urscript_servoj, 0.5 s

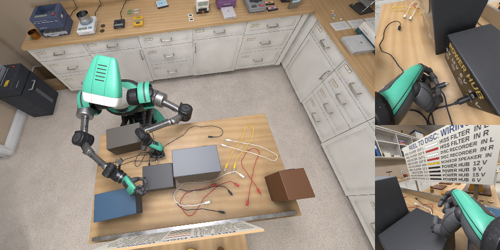R joints 111 1 -73 51 90 -31 40, 720 217 152, 2 80 -61, 91 24 33, 14, tips 17 26 106, 17 68 108, 6 43 74, -10 40 66, -21 40 59. L joints 101 60 -66 126 63 -114 157, 537 242 28, 48 -25 -84, 1 -96 29, 1, tips 17 -35 107, 20 -56 108, 6 -45 63, -10 -43 55, -22 -42 50. Torso joints 99. Base. Camera 837 471 1110, -43 0 -90, 11 99 -5
servoj([1.9417, 0.0100, -1.2807, 0.8889, 1.5633, -0.5346, 0.6943]) # right
rq_move(218) # right
set_thumb([0.017, 0.026, 0.106]) # right
set_index([0.017, 0.068, 0.108]) # right
set_middle([0.006, 0.043, 0.074]) # right
set_ring([-0.010, 0.040, 0.066]) # right
set_little([-0.021, 0.040, 0.059]) # right
servoj([1.7652, 1.0503, -1.1438, 2.1906, 1.1054, -1.9982, 2.7424]) # left
rq_move(252) # left
set_thumb([0.017, -0.035, 0.107]) # left
set_index([0.020, -0.056, 0.108]) # left
set_middle([0.006, -0.045, 0.063]) # left
set_ring([-0.010, -0.043, 0.055]) # left
set_little([-0.022, -0.042, 0.050]) # left
set_torso([0.099])
set_base([0.000, 0.000, 0.0000])

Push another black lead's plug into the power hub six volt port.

servoj([1.9033, -0.0162, -1.2685, 0.8463, 1.5708, -0.5064, 0.6304]) # right
set_middle([0.006, 0.043, 0.073]) # right
servoj([1.7642, 1.0506, -1.1440, 2.1903, 1.1054, -1.9969, 2.7420]) # left
rq_move(255) # left
set_thumb([0.017, -0.045, 0.102]) # left
set_index([0.021, -0.043, 0.097]) # left
set_ring([-0.010, -0.044, 0.055]) # left
set_little([-0.022, -0.042, 0.051]) # left
